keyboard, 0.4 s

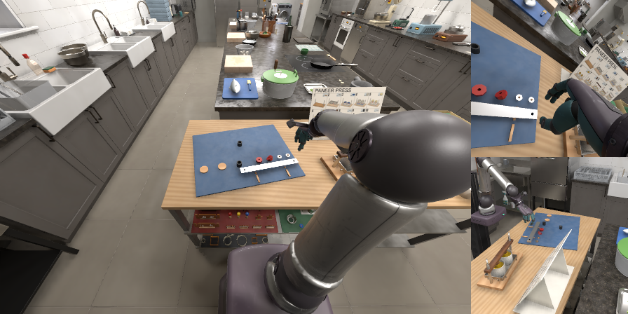R 292 498 527, 0 100 1, 15 -1 99, 39, tips 15 20 124, 24 74 126, 6 74 125, -10 40 66, -21 39 60. Base. Head 0 48. Camera 1511, 0 74 67, 100 0 0

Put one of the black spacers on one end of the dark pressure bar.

> a89 f25 e4 x1
